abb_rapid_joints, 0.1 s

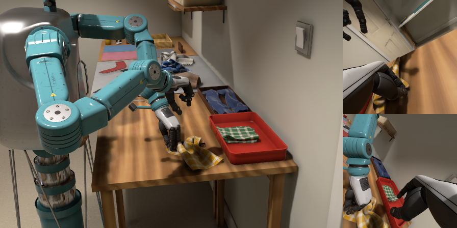R joints 11 68 -5 134 62 -48 12, 446 -245 192, 28 19 -94, 77 53 34, 17, tips 15 25 124, 16 69 126, 6 44 74. L joints 97 -8 -127 86 37 -26 77, 418 -163 17, 4 -8 -100, -47 88 -8, 0, tips 14 -37 126, 17 -51 125, 7 -45 63. Torso joints 294. Base. Camera 193 -1321 603, 18 91 -37, 98 -21 -3
T_ROB_R: MoveAbsJ [11.1,68.0,-5.1,134.4,62.2,-48.0,12.1], vmax, fine, tool0;
T_ROB_R: g_MoveTo 16.7;
T_ROB_R: Set_thumb [15.1,24.6,124.2];
T_ROB_R: Set_index [15.5,68.9,125.6];
T_ROB_R: Set_middle [6.5,43.7,74.0];
T_ROB_L: MoveAbsJ [96.8,-8.3,-127.5,86.2,36.8,-25.7,77.3], vmax, fine, tool0;
T_ROB_L: g_MoveTo 0.0;
T_ROB_L: Set_thumb [14.4,-37.1,125.5];
T_ROB_L: Set_index [16.6,-50.7,125.4];
T_ROB_L: Set_middle [6.5,-44.7,62.8];
Set_torso [294.2];
Set_base [0.0,0.0,0.0];

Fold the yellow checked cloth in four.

T_ROB_R: MoveAbsJ [11.2,68.1,-5.0,134.5,62.3,-48.1,12.3], vmax, fine, tool0;
T_ROB_R: g_MoveTo 16.8;
T_ROB_R: Set_thumb [15.3,24.4,124.2];
T_ROB_R: Set_index [15.4,69.1,125.6];
T_ROB_R: Set_middle [6.4,43.7,73.6];
T_ROB_L: MoveAbsJ [97.2,-7.2,-125.6,87.6,38.4,-27.1,75.0], vmax, fine, tool0;
T_ROB_L: Set_thumb [16.4,-54.2,119.6];
T_ROB_L: Set_index [18.7,-37.8,120.4];
T_ROB_L: Set_middle [6.5,-44.8,62.6];
Set_torso [293.3];
